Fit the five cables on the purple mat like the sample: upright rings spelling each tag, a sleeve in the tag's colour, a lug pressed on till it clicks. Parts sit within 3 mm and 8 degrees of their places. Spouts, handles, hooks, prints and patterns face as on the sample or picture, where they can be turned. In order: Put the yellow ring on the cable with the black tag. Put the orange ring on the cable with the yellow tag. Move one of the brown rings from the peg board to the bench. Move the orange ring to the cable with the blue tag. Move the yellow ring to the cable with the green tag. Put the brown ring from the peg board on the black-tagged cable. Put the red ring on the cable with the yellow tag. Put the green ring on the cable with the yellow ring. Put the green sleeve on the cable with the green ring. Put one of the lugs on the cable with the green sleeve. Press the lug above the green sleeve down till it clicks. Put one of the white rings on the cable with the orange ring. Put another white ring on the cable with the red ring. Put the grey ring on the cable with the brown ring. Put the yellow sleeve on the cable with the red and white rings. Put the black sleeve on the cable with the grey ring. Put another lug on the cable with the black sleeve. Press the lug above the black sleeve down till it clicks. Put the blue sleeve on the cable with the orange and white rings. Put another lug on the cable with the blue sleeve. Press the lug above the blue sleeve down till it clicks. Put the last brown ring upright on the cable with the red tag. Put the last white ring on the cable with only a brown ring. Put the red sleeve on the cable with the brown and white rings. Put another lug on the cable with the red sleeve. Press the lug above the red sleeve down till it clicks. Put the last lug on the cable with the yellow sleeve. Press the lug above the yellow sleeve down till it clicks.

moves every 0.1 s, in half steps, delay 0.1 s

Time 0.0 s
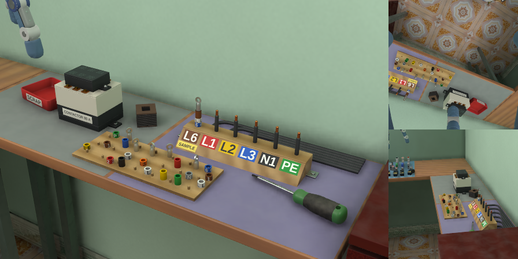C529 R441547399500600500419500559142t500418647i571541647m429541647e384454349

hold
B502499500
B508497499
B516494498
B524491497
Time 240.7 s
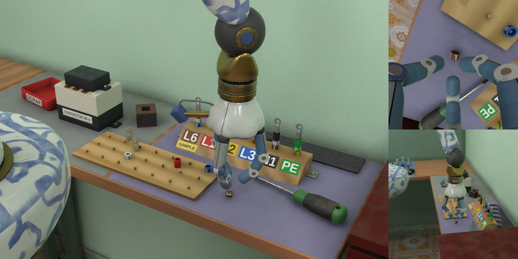C529 R520617428500600500550500587020t500479646i515508645m485508645e480486417

R503500498500460500500i502501501m498501501
R504498500500462500500t500501500
R504498500500462500500
R500498500501462502500
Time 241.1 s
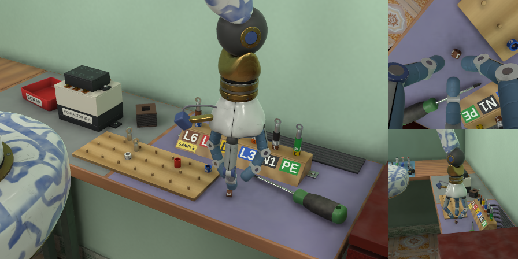C529 R521617428500600500523500597024t500479647i517510646m483510646e482485414

R500500500501462502500
R500500500500462500500
R500500500500462500500e502500496
R500500500500460500500
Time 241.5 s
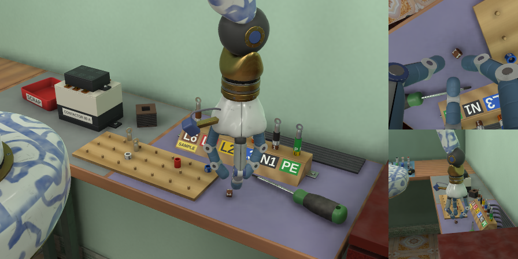C529 R521617428500600500496500600024t500480646i517510647m483510647e483485411

R500500500500460500500
R500500500500462500500
R498500501500462500500
R500500500500462500500
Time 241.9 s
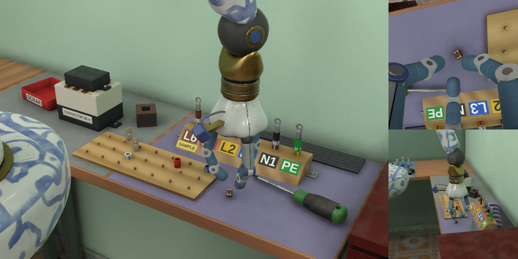C529 R521617428500600500468500595024t500480646i517510647m483510647e484485410

R500500500500462500500
R500498500500462500500
R498498501501462502500
R500500500501462502500
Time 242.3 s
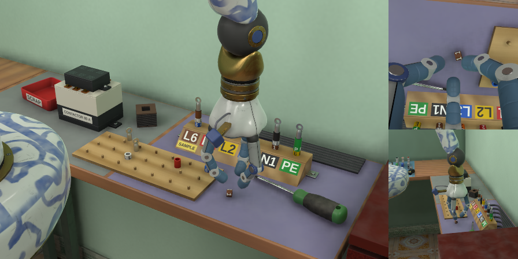C529 R521617428500600500443500582024t500480646i517510647m483510647e485485407

R500500500500460500500
R500500500500460500500
R500500500500462500500
R500500500500462500500
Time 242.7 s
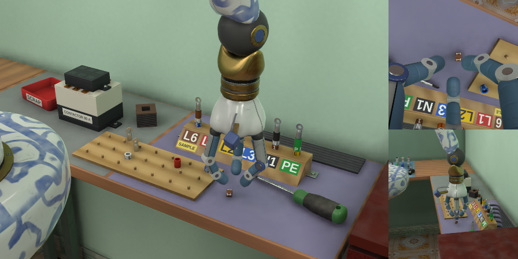C529 R521617428500600500422500563024t500480646i517510647m483510647e487485405

R500500500500462500500
R500500500502462499500
R499500498502462499500
R498498501500460500500
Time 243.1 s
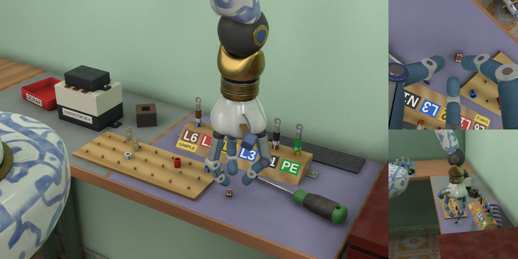C529 R521617428500600500408500539024t500480646i517510647m483510647e489485402

R500498500500464500500
R500500500500478500500
hold
hold
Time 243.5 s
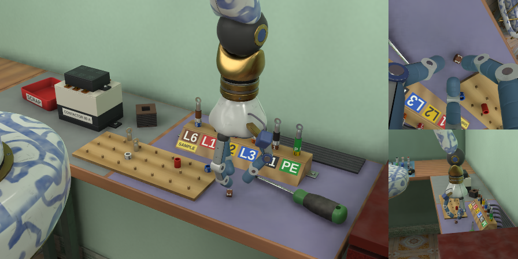C529 R521617428500600500401500516024t500480646i517510647m483510647e490485400

hold
R502508499500508500500
R502518499500514500500
R502526499500512500500
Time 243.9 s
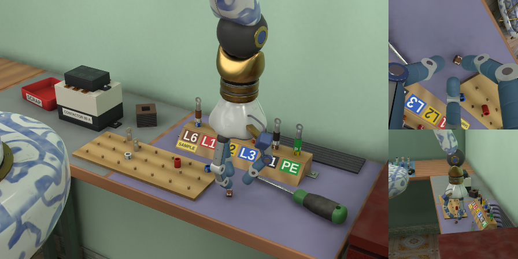C529 R521618428500600500402500519024t500480646i517510647m483510647e490486400

R500528500500508500500
R500524500
R500520500
R500512500
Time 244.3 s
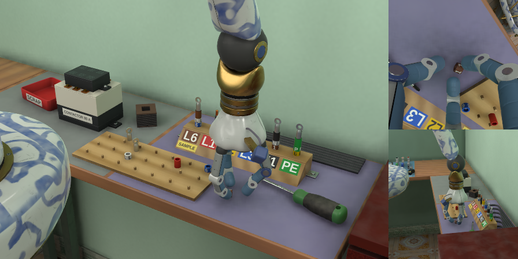C529 R522624428500600500403500524024t500480646i517510647m483510647e492489403

R500506500
hold
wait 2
Ri497499500m502498500
R500500500
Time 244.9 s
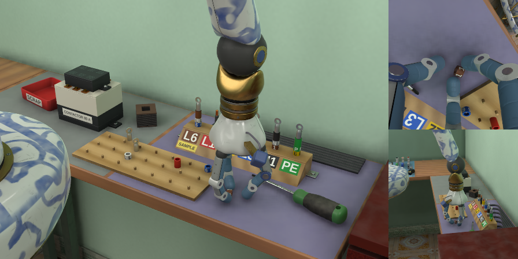C529 R522625428500600500403500524024t500480646i517510647m483510647e493491403

Rm503498500
Ri498498500m503499500
Ri498498500m503499500
Ri497498500m503499500
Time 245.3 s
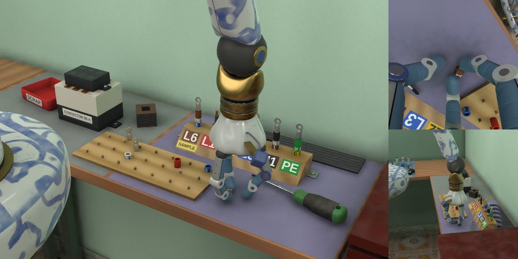C529 R522625428500600500403500524020t500480646i514509647m486508647e493491403

hold
Ri497499500m503498500
Ri496498499m504498499
Rm504498499
Ri495498498m505498498
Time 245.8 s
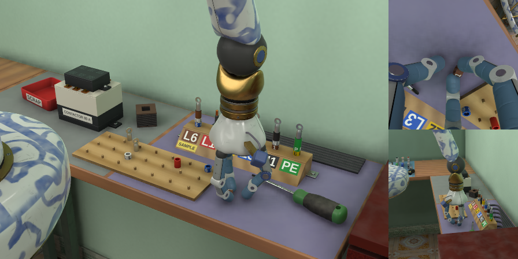C529 R522625428500600500403500524017t500480646i513507647m487507647e493491403

hold
Ri494500498m505500498
hold
hold
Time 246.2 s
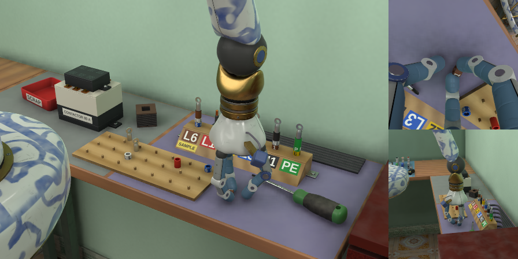C529 R522625428500600500403500524016t500480646i513506647m488506647e493491403

R500498500
R500496500
R500492500
R500486500
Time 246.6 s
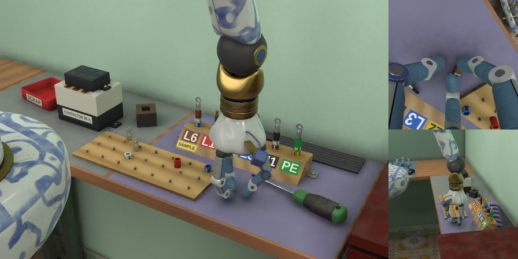C529 R522625428500600500403500524016t500480646i512507647m488506647e493491403

R500478500
R500470500e487478494
R500460500e483472492
R500456500e481470489
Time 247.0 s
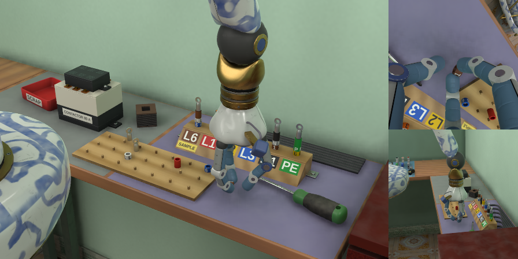C529 R522619428500600500403500524016t500480646i512507647m488506647e491487402

R500470500e486482490
Re495494496
R500498500
hold
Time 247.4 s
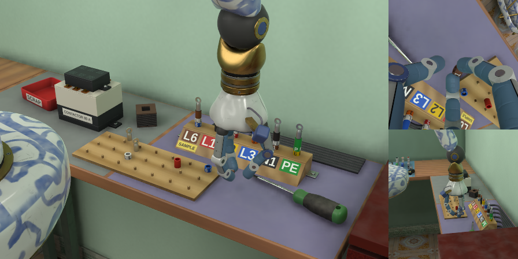C529 R522614428500600500403500524016t500480646i512507647m488506647e488483400

hold
R500500500497502488500
R499500498494502475500
R497498499491502470500
R499498498490502469500
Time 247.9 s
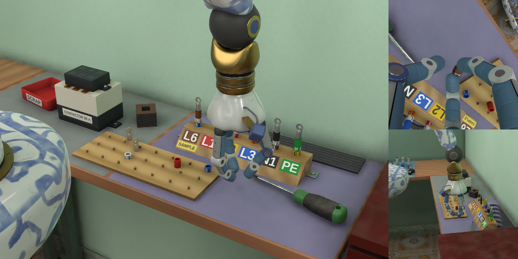C529 R522614427508600498404509525016t500480646i512507647m488506647e484482405

R499498498491502468500
R497498499491502468500
R499498498490502469500
R499498498490502469500
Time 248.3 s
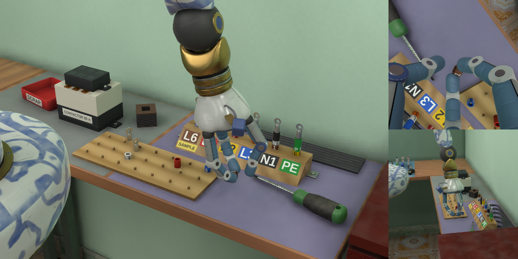C529 R522614427529595492408530525016t500480646i512507647m488506647e469482423

R499498498490502466500
R501498497490502466500
R502498499488502467500
R502498499488500467500
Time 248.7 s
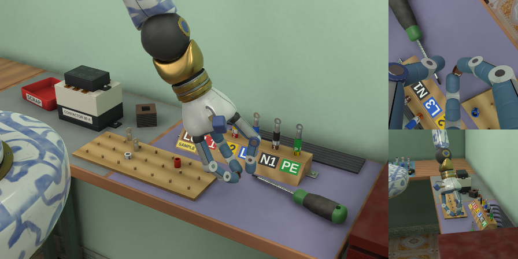C529 R522614426549586486417551524016t500480646i512507647m488506647e448492443

R499500498488500467500
R499500498490502466500
R502502499490502466500
R502502499491502470500
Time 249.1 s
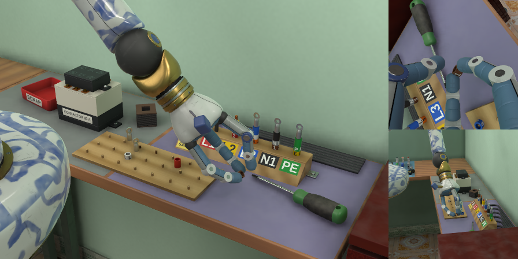C529 R523614426567572480431570520016t500480646i512507647m488506647e425512455

R500510500493500481500
R499518498497500492500
R499526498
R500528500
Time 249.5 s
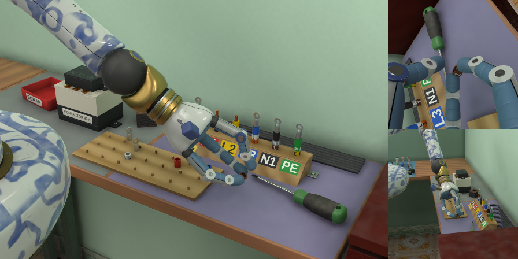C529 R523615426576560477442580517016t500480646i512507647m488506647e412528457

R500526500
R500522500
R501514497
hold
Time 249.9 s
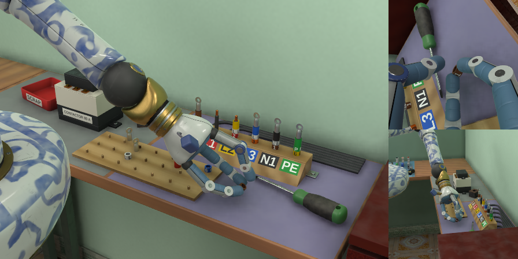C529 R523621426576560476442580518016t500480646i512507647m488506647e412534457

R500500500
hold
hold
R497508502
R493518504
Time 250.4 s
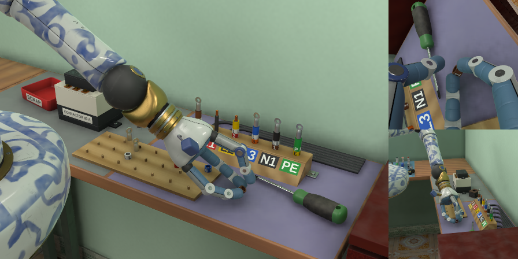C529 R523621426576560477442580518016t500480646i512507647m488506647e413534457

R494516506
R497510502
hold
R500502500
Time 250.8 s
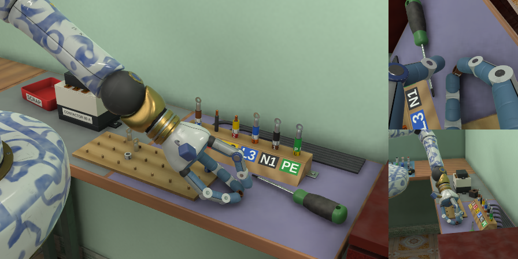C529 R522624427576560477442580518016t500480646i512507647m488506647e412537457

hold
hold
Ri503501500m497501500
hold
Rm497502500
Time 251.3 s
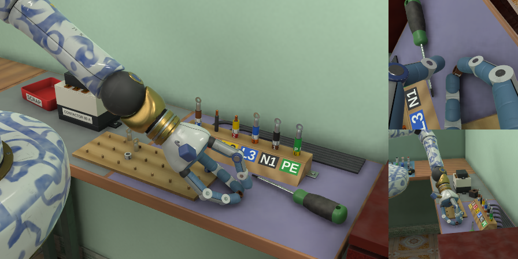C529 R522624427576560477442580518018t500480646i513507647m486507647e412537457

Ri502502500m498502500
Ri502502500m498502500
Ri502502500m498502500
Ri503501500m498502500
Ri503501500m498502500
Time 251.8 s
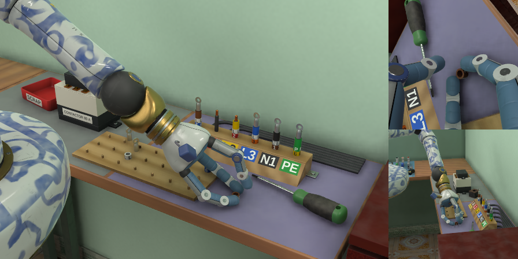C529 R522624427576560477442580518023t500480646i516510647m483509647e412537457

Ri503501500m498502500
Rm498502500
Ri501501500
Rm498502500
Rt500499500i499500500m500501500
R498494501
R496486500
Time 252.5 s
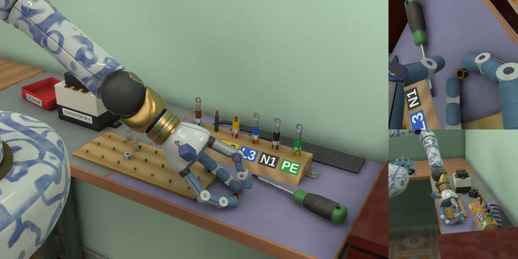C529 R522624427576560477442580518026t500480646i519510647m481510646e412537457

R496480500
R494478502m500499500
R494478502
R494478502
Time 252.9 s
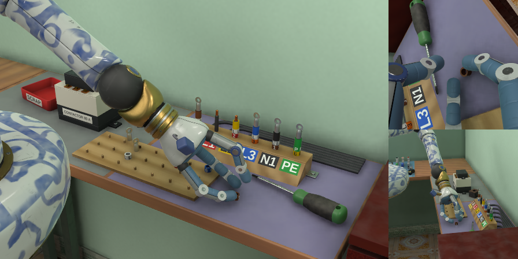C529 R521621427576561477442580518026t500479646i518510647m482511647e411533457

R496480500
R496482500
R498490501503500508500
R503496498505500518500
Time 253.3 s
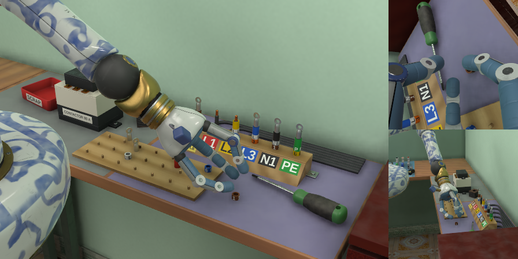C529 R520617427576561477442580518026t500479646i518510647m482510646e409529456

R507498496508502528500
R507498496510502531500
R505498497512500533500
R508500497510500534500
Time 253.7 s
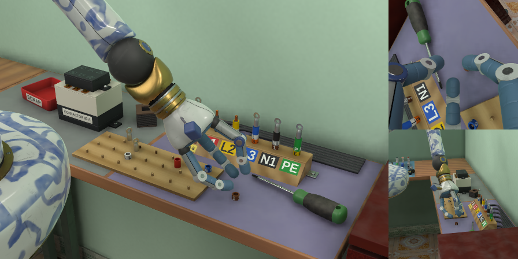C529 R520617427565573479430568522026t500479646i518510647m482510646e425512455

R508500497511500536500
R508500497513500535500
R506498498513500535500
R505498497511500536500
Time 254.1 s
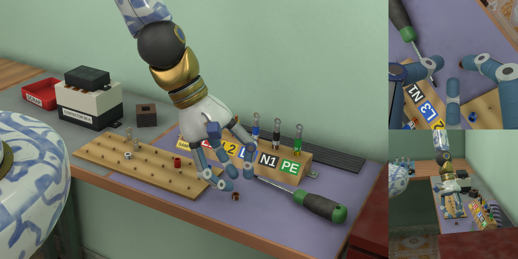C529 R521617427545588486416548526026t500479646i518510647m482510646e451492442

R508500497511500536500
R508500497513500535500
R508500497513500535500e596492382
R506500498512500533500e582506394
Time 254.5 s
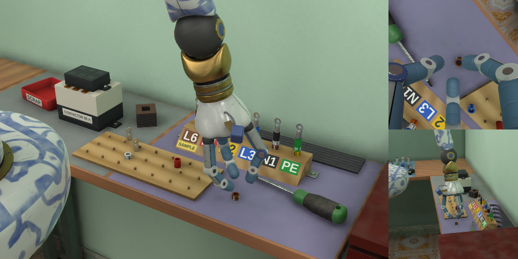C529 R522617426524597492407525528026t500479646i518510647m482510646e476483418

R504504500510500531500
R504502500510500527500
R500502500506500517500
R498502501
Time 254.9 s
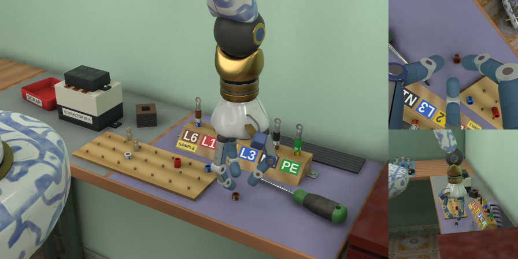C529 R523617426503600499404503529026t500479646i518510647m482510646e489485400

hold
hold
R497512502500502500500t500502500i497498500m502499500
R493524504t500501500i498499499m501500500
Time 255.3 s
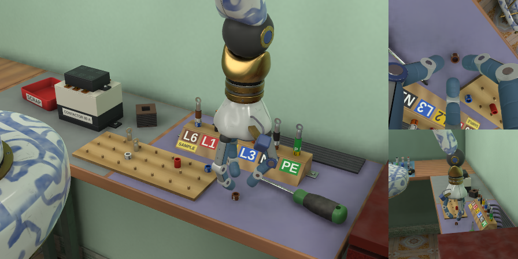C529 R523617426500600500404500529026t500479646i518510647m482510646e491486398

R495520503500502500500i498499499m501500500
Rt500501500
Ri499499500m501499500
hold
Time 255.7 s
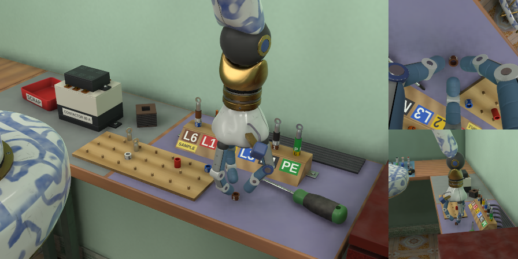C529 R522620426500600500405500530023t500480646i516509646m483510646e492488400

R498502501i500500501m501500500
R498510501t500501500i499500500m501500500
R498518501500498500500t500502500m502499500
R500520500t500501500
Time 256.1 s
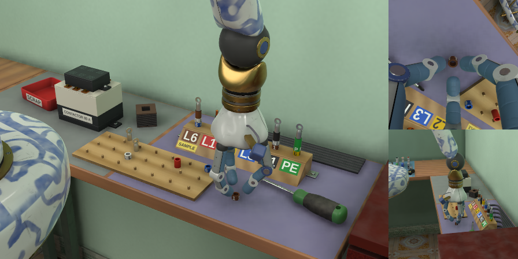C529 R522622427500600500405500530021t500481646i515509647m484510646e492488400

R500518500i499499500
R500510500i500500501
Rt500501500i500500501
hold
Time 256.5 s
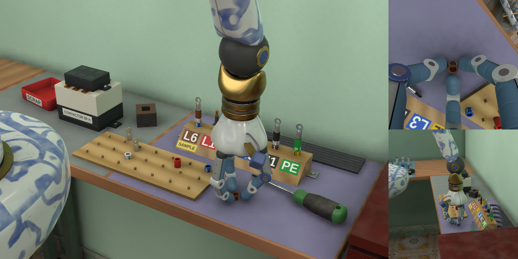C529 R522625427500600500404500530018t500483646i515509647m485508646e494491401

Ri500500499
Rt500502500i496498499m502499500
Rt500504500i495497499m504498500
Rt500504500
Rt500505500i496498500m504498500
Rt500499500i501500500m504497500
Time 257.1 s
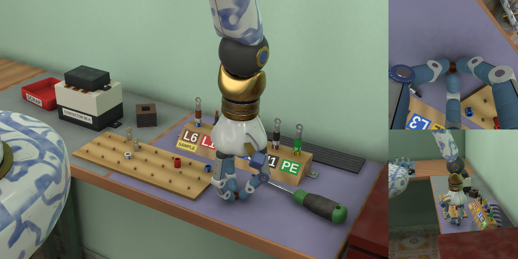C529 R522625427500600500404500530011t500486647i511506647m488507647e494491401

Rt500501499i499499499m501499499
hold
Rm500500499
R500496500
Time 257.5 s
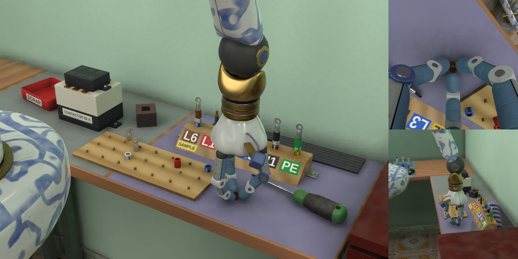C529 R522625427500600500404500530010t500486646i511506646m489507646e494491401

R500490500t500501500
R501486502
R499478513
R496468531
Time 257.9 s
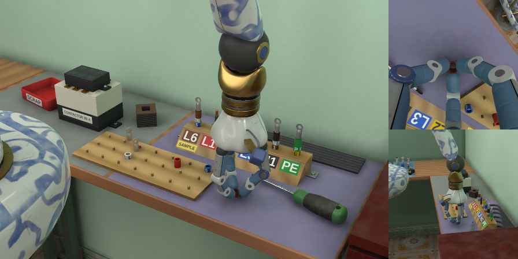C529 R522623427500600500404500530011t500486647i511506646m489507647e493490401

R492460555
R491454575
R489452587
R488454589
